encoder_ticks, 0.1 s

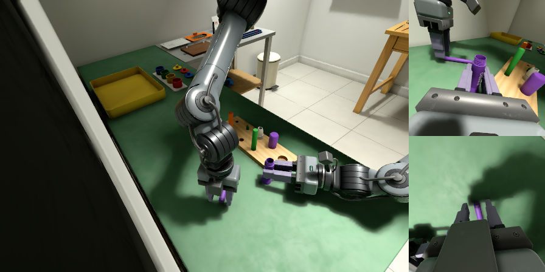R joints 44 -1 -60 34 -57 -44 60, 499 -37 36, 0 1 -100, 62 -79 0, 40. L joints -11 3 -13 61 -45 23 153, 341 -15 55, 57 -81 -14, -82 -58 0, 25. Torso joints 583. Base. Camera 674 212 535, -38 -64 -67, -82 56 -8
2548,2036,1364,2438,1405,1545,2733,40,1920,2088,1898,2745,1535,2306,3789,25,583,0,0,2048

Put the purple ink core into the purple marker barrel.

2551,2006,1356,2362,1458,1575,2679,40,1920,2087,1898,2745,1535,2306,3789,0,583,0,0,2048
